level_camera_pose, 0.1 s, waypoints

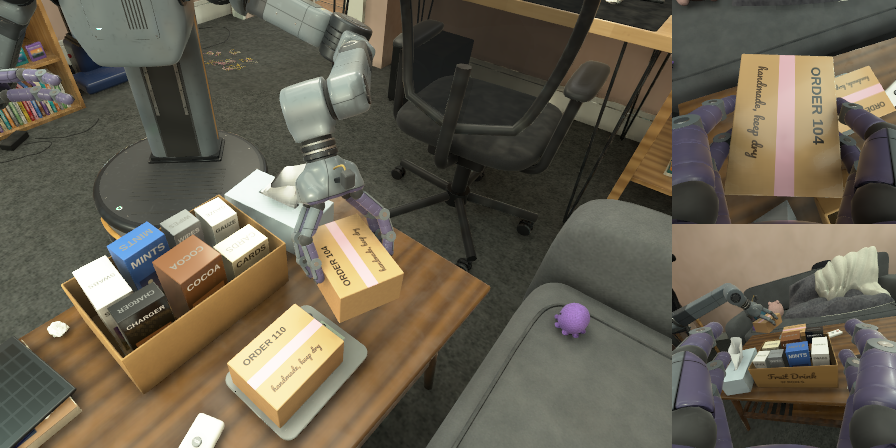R -552 411 683, 86 7 -51, -51 22 -83, 151, tips 22 -87 176, 22 87 176, -22 87 176, -22 -87 176. L 34 571 507, 28 80 -53, -89 1 -45, 114, tips 22 69 177, 22 -64 176, -22 -64 177, -22 68 176. Camera 755, 1 70 72, 100 -2 0
R362603421586507449449522417151t500500500i500500500m500500500r500500500 L509643377528580447411501455114t500500500i500500500m500500500r500500500

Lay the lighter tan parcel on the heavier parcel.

L505632372514580441403501477099t500495501i500515500m500515501r500482501
